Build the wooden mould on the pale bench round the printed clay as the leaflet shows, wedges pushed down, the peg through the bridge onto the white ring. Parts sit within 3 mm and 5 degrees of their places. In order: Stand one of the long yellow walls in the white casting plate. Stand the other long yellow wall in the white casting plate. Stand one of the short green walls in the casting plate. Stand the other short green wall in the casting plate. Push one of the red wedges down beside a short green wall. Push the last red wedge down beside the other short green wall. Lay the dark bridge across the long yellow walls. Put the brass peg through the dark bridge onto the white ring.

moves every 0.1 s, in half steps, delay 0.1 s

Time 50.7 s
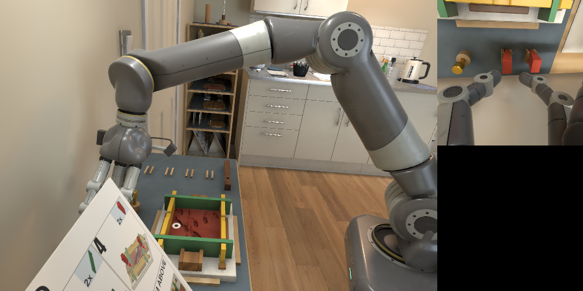C523 R452594381488598486500486401028t500473676i530622659m500525678r470624657e557504393

hold
R501512502
R501526502
R501532502
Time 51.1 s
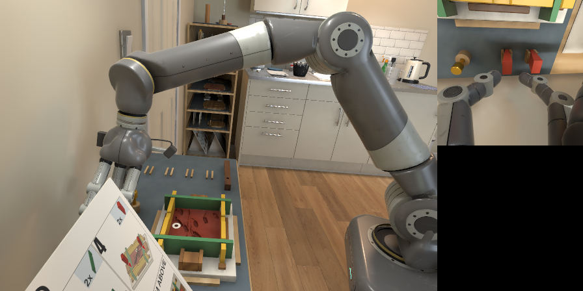C523 R452596381488598486500486401028t500473676i530622659m500525678r470624657e557504394

R501528502
R501524502
R500522500
R500514500
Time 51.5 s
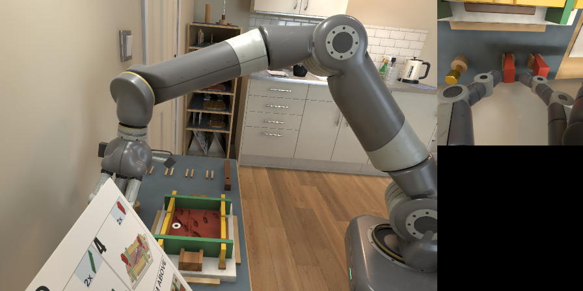C523 R452602381488598486500486401028t500473676i530622659m500525678r470624657e555506394

hold
hold
Rt500504500i500502498m500496500
hold
Rt500505500m500495500
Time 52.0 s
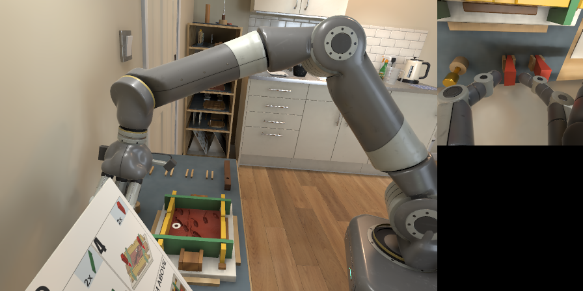C523 R452604381488598486500486401027t500474676i530622659m500524678r470624657e555506395

Rt500504500i500503497m500495500
Rt500504500m500495500
Rt500504500m500495500
Rt500501500m500499500
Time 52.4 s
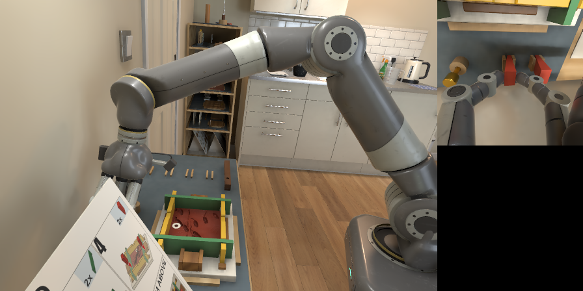C523 R452604381488598486500486401016t500479676i530621660m500518678r470624657e555506395

Rt500507497i500502498m500488495r500497502
Rt500514494i500498501m500477489r500493506
Rt500520491i500495504m500470484r500492506
R500496500i500494505m500471486r500492506
R500478500i500495503m500471486r500492506
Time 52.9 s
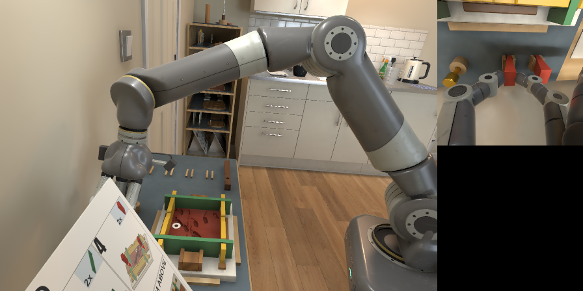C523 R452604381488598486500486401012t500481675i530615665m500516677r470618662e555506395

R503456501i500496503r500492505
R514440498500508500500i500497502r500492505
R529438496499520498500i500494503r500492505
R543448494499528498500i500497502r500492505
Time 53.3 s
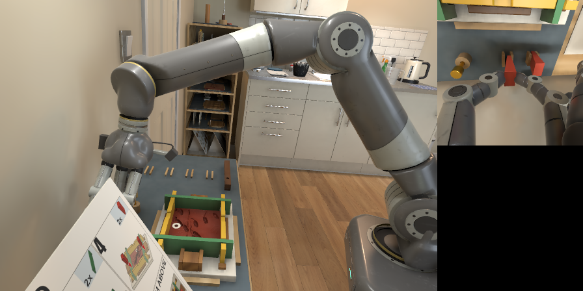C523 R453595381487598486498486401011t500481675i530610669m500516677r470608669e558503393

R548462494499534498500i500496502r500492505
R541474494499538498500i500495503r500492504
R532482494499536498500i500497502
R526490495499536498500i500497502r500496502
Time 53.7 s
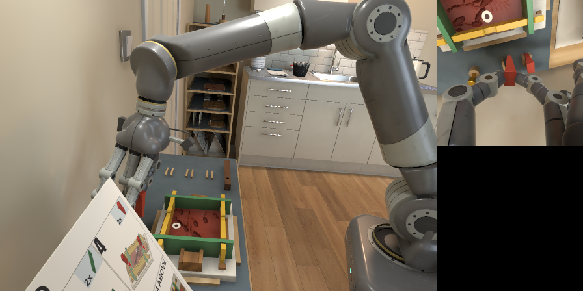C523 R463586380485598489473485405011t500481675i530604672m500516677r470599674e569495388

R524492496501536497500
R523494496500536496500i500500499
R519494498499536498500
R517496499499536498500i500499500r500499500
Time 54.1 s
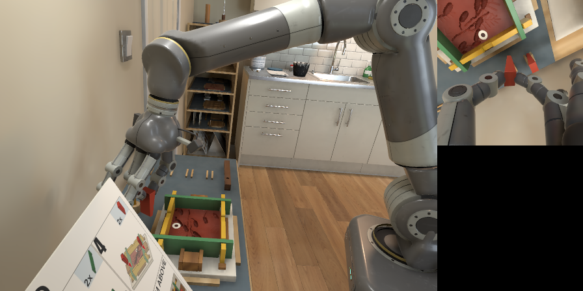C523 R468584379484598494447486416011t500481675i530601674m500516677r470595676e575492384

R516496497499536498500i500495502
R516500497499536498500
R516500497500536500500i500495502
R516498497500536500500
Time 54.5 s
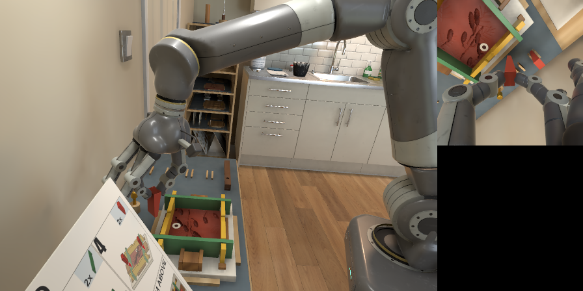C523 R472584379483599497426486435011t500481675i530598675m500516677r470594676e579490382

R515498495499536498500
R514498496497536499500
R514498498499536498500
R516498497500536500500
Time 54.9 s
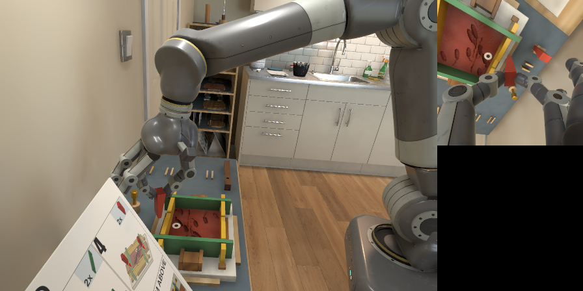C523 R475583378483599501410485458011t500481675i530596676m500516677r470594676e582489379

R513500494500536500500
R514500496499538498500
R514500496497536499500
R515500493498536501500
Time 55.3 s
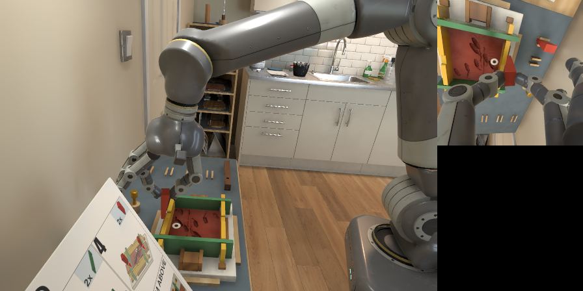C523 R478583377485599505402486485011t500481675i530596676m500516677r470594676e584488377

R515498493500536500500
R513500494500536500500
R511502495500536500500
R513500494497536499500
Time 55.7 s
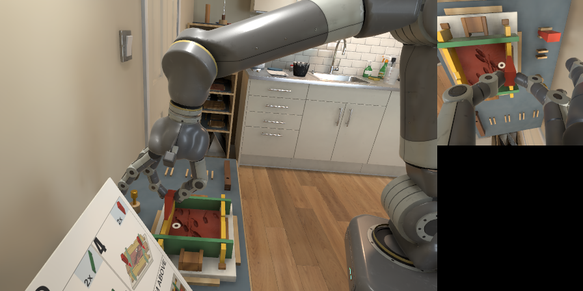C523 R481583376487599509402485514011t500481675i530596676m500516677r470594676e585487376

R514500492497536499500
R513500494500536500500
R512500492500536500500
R511500491498536501500
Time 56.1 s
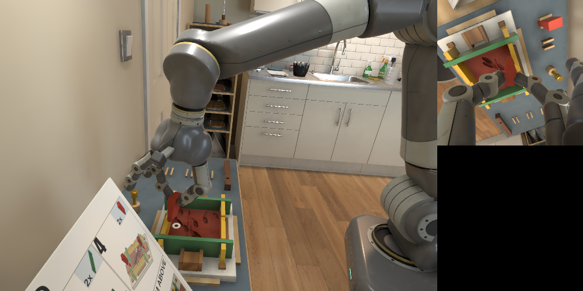C523 R484583375489599511410486541011t500481675i530596676m500516677r470594676e586487375

R513500490498536501500
R513500490500536500500
R512502488500536500500
R511502486498536501500
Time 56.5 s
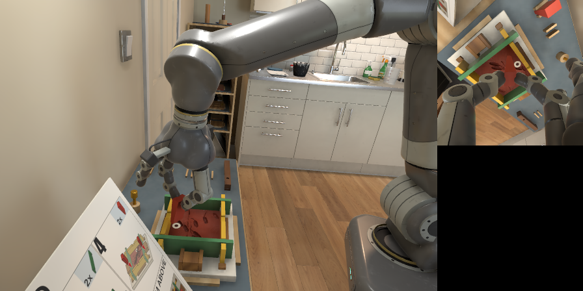C523 R487584373492599513425486564011t500481675i530596676m500516677r470594676e587487374

R512500483498536501500
R513500481500536500500
R512502479500536500500
R512504477498536501500
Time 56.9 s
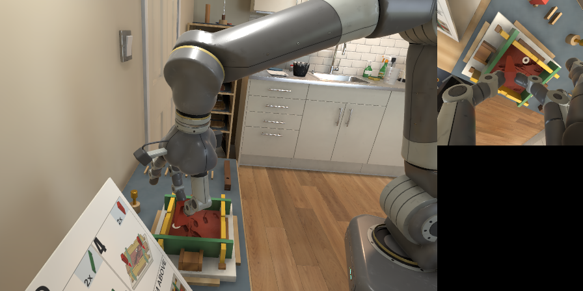C523 R490584369495599514446486583011t500481675i530596676m500516677r470594676e587487373

R512504477498536501500
R511502475500536500500
R512502477500536500500
R514504483500536500500
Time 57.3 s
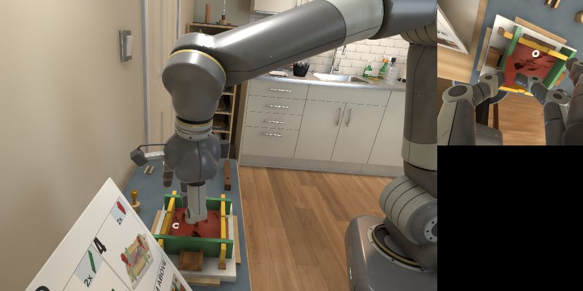C523 R493585364499599514472486595011t500481675i530596676m500516677r470594676e586487371

R515504489498536501500
R513504494498528501500
R510502498500518500500
R504500500500510500500
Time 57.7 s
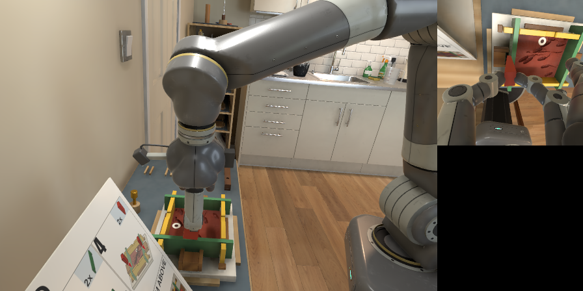C523 R496585361502599513497487599011t500481675i530596676m500516677r470594676e587487370

hold
hold
hold
R500514500503498501500
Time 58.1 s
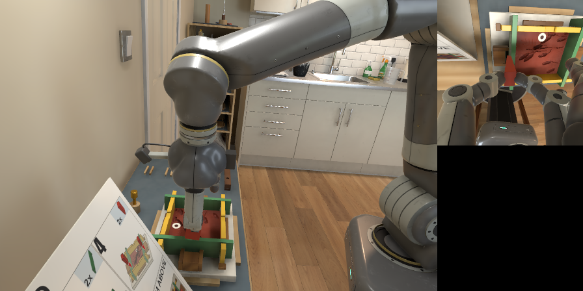C523 R496585361502599513502487599011t500481675i530596676m500516677r470594676e587487370

R499526498
R499530498
R501528502
R501522502
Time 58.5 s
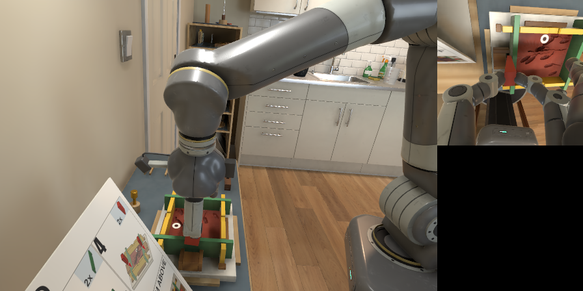C523 R496590361502599515501485599011t500481675i530596676m500516677r470594676e585488370

R501516502
R503510501502500499500
R504504500501500497500
R500506500499500494500
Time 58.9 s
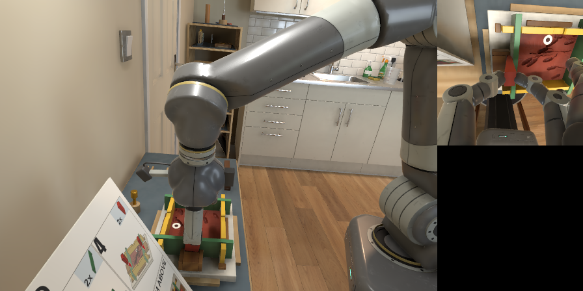C523 R496594361502599515501485599011t500481675i530596676m500516677r470594676e584488370

R496510500500500491500
R492516501500500489500
R492520501500500489500
R493518503500500491500
